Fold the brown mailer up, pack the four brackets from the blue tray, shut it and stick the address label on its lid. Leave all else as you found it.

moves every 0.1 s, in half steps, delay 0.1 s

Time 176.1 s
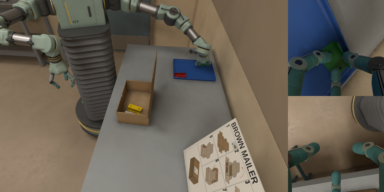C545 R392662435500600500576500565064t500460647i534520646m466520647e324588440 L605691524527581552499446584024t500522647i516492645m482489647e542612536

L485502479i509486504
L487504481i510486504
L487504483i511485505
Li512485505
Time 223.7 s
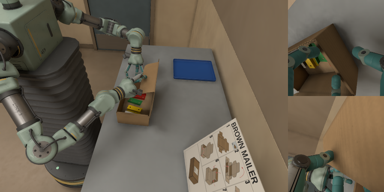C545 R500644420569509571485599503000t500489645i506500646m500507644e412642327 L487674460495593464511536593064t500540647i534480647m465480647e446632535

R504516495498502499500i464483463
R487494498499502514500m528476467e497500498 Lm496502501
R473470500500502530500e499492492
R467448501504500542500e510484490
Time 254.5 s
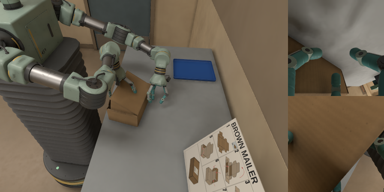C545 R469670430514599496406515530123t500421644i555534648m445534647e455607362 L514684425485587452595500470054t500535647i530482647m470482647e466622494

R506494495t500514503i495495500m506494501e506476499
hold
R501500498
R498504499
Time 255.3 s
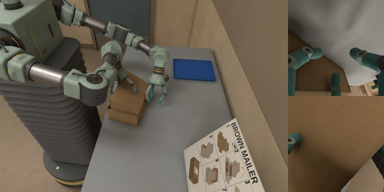C545 R470669429514599496406515530114t500428646i552532647m448532648e455604362 L513684425485587452595500469054t500535647i530483647m470482647e465622495

Rt500505501i503500500
Ri503500500m497500500
R494504498501500506500t500505502
Ri502500500m498499500
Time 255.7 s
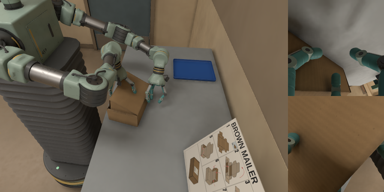C545 R469670429513599496405513530119t500426645i555533647m445534647e455605362 L513684425485587452595500469054t500535647i531483647m470482647e465622495

Ri502499500 Li499498500
Rt500505501
Rm499499500
R496504499501500506500
R494504498503500510500 L498498499
R493506500504500515500t500506502i500499500m500498500
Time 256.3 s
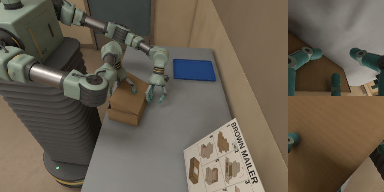C545 R469670429512599496405512530121t500425645i556534647m444534647e455605362 L513684425484587452595500469054t500535647i530482647m470482647e466622495

R494506498506500519500t500507502i499498500m501498500 Li500499500
R494506498506500519500t500508501m502498500 L498498499
R494504498507500520500 Li501500500
R491506498506500522500t500507501m500499500 L498496499i501501500
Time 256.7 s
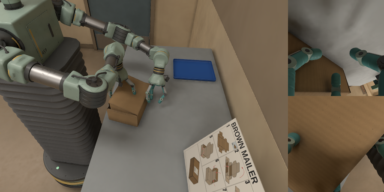C545 R469670429504600499405504530118t500427646i555532647m444532647e455606361 L513684425485587452595500470054t500535647i530481647m470482647e466622495

R493506500506500522500i501500500m499500500 L498496499
R493506500506500522500 Li500501500
R493506500506500522500i499499500m501499500
R493508500507500520500i501500500m499500500
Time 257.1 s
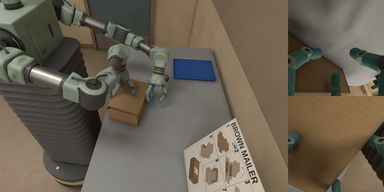C545 R468671429494600502405493530119t500427645i556532647m444532647e454608360 L513684425485587452595500470054t500535647i531482647m470482647e466622495

R496506499506500519500t500505501i503502499m497502499
R496506499t500505501
Rt500506501
Rt500506501
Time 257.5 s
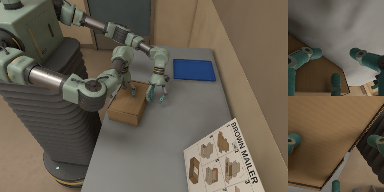C545 R468671429486599504406486530121t500428646i558534647m442534646e454609360 L513684425485587452595500470054t500535647i530482647m470482647e466622495

Rt500507502
Rt500508502
Rt500508502
Rt500509502
hold
Rt500509502
Rt500510501
Rt500510501 L497498500
Rt500510502
Rt500509502
Rt500509502
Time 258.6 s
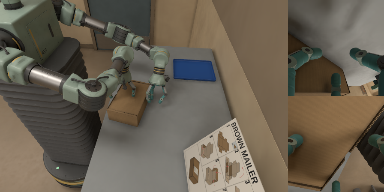C545 R468671429487599504406486530120t500431647i559534646m441534646e454608360 L513684425485587452595500470054t500535647i530482647m470482647e466622495

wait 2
R490484500 L510482497
R487458498 L521462495
R478422479t500507501 L525430506
R470394456t500496499 L524404525
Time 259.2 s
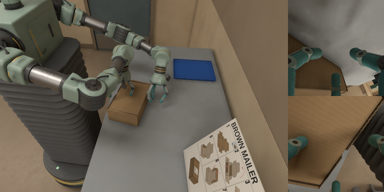C545 R467666429485599505406484529114t500440648i559534646m441534646e454606359 L516680425485587452595500470054t500535647i530482647m470482647e467619493

R459392430500500503500t500493498 L518390556e515448543
R455406420 L514390575
R466440435t500496499 L509420566
R480468463t500498500
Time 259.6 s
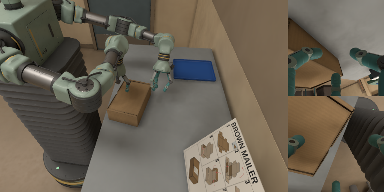C545 R461651418484599505406483529119t500433646i559534646m441534646e452596347 L519663434485587452595500470054t500535647i530483647m470482647e469611502

hold
hold
hold
hold
